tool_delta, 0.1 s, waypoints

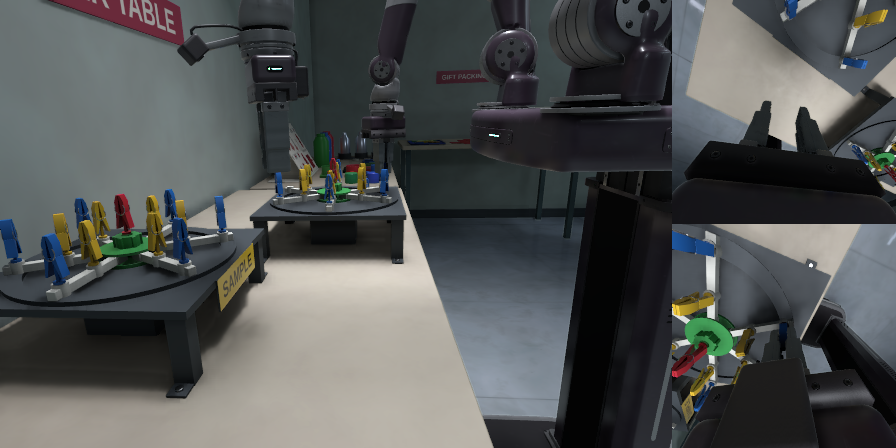R 111 134 980, -1 100 0, 91 1 41, 11. L -81 57 524, 0 100 0, -29 0 96, 36. Base. Camera 291, -1 27 96, 100 3 0

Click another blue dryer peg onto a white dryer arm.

R500500500500499499489 L503503500500500500500 B500500500
